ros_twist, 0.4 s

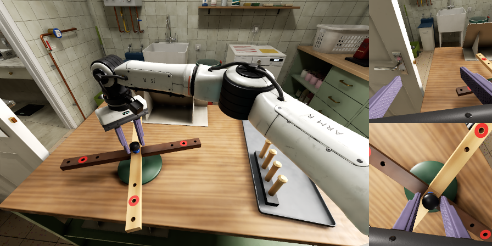R 532 38 121, 1 -1 -100, -39 92 -1, 43. L 450 397 331, 89 -16 -42, -17 -98 0, 128. Base. Camera 152 -25 501, 74 -23 -63, -30 -95 0

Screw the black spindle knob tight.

right_twist: {linear: {x: 0.000, y: 0.000, z: 0.000}, angular: {x: 0.00, y: 0.00, z: -0.06}}
right_gripper: {position: 0.000}
left_twist: {linear: {x: 0.000, y: 0.000, z: 0.000}, angular: {x: 0.00, y: 0.00, z: 0.00}}
left_gripper: {position: 0.128}
cmd_vel: {linear: {x: 0.000, y: 0.000}, angular: {z: 0.000}}
